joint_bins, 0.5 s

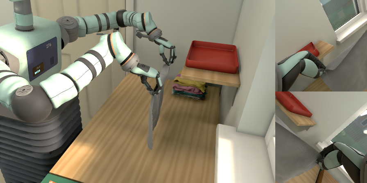R joints 88 47 -56 103 81 -100 100, 582 -66 320, 17 8 -98, 98 5 17, 0, tips 14 39 102, 18 47 105, 3 46 104. L joints 79 71 -53 109 84 -72 82, 583 186 319, 17 -25 -95, -98 4 -18, 0, tips 9 -38 103, 15 -46 105, 3 -46 104. Torso joints 230. Base. Camera 727 -720 723, -25 82 -52, 95 30 2

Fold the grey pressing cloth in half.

124 127 127 129 123 131 129 0 128 128 128 128 128 128 128 128 128 97 135 138 132 98 192 78 0 128 128 128 128 128 128 128 128 128 128 128 128 128
